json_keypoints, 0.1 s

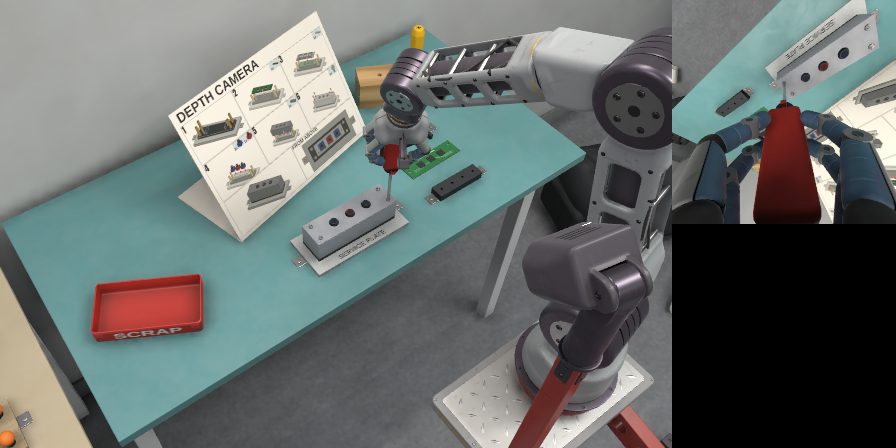R 761 30 215, 28 -18 -94, 56 83 1, 31, tips 19 -22 146, 18 26 146, -18 30 146, -18 -21 146. Camera 92 653 1150, 50 -36 -79, -59 -81 0
{"arm": {"points": [727.5, 52.1, 328.5, 746.9, 9.0, 215.2, 775.6, 51.5, 215.6], "thumb": [19.0, -21.7, 145.8], "index": [18.4, 25.6, 145.7], "middle": [-18.4, 29.9, 145.8], "ring": [-18.4, -21.5, 146.0]}}

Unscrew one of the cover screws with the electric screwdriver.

{"arm": {"points": [726.4, 51.7, 322.7, 749.6, 14.7, 209.4, 770.1, 45.0, 209.6], "thumb": [18.8, 7.4, 131.7], "index": [19.4, -18.2, 121.9], "middle": [-17.4, -13.9, 124.0], "ring": [-17.4, 20.5, 123.0]}}
